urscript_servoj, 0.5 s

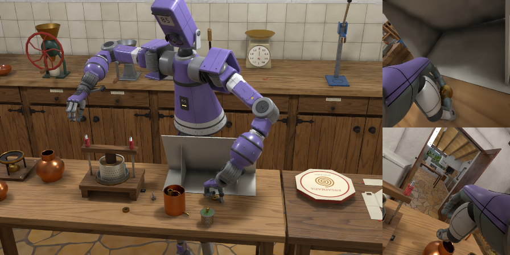R joints 96 95 -99 123 47 -17 40, 449 -330 1101, 43 15 -89, 86 24 46, 32, tips 15 23 125, 24 70 126, 6 70 125, -10 40 66. L joints 64 71 -97 85 128 -51 -115, 286 338 816, 0 0 -100, 17 98 0, 15, tips 17 -25 106, 17 -66 107, 6 -43 75, -10 -40 66. Torso joints 522. Base. Camera 1653 1230 1959, -72 -54 -43, -59 81 -2
servoj([1.6791, 1.6651, -1.7242, 2.1426, 0.8274, -0.2984, 0.7060]) # right
rq_move(169) # right
set_thumb([0.015, 0.023, 0.125]) # right
set_index([0.024, 0.070, 0.126]) # right
set_middle([0.006, 0.070, 0.125]) # right
set_ring([-0.010, 0.040, 0.066]) # right
servoj([1.1109, 1.2456, -1.7004, 1.4882, 2.2401, -0.8974, -2.0009]) # left
rq_move(216) # left
set_thumb([0.017, -0.025, 0.106]) # left
set_index([0.017, -0.066, 0.107]) # left
set_middle([0.006, -0.043, 0.075]) # left
set_ring([-0.010, -0.040, 0.066]) # left
set_torso([0.522])
set_base([0.000, 0.000, 0.0000])

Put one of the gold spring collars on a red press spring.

set_thumb([0.015, 0.024, 0.125]) # right
set_index([0.024, 0.071, 0.126]) # right
set_middle([0.006, 0.071, 0.125]) # right
set_ring([-0.010, 0.041, 0.065]) # right
servoj([1.1555, 1.3118, -1.6818, 1.5816, 2.1969, -0.9302, -1.9275]) # left
rq_move(255) # left
set_thumb([0.017, -0.033, 0.104]) # left
set_index([0.019, -0.057, 0.105]) # left
set_middle([0.006, -0.043, 0.069]) # left
set_ring([-0.010, -0.040, 0.061]) # left
set_base([0.000, 0.000, 0.0001])
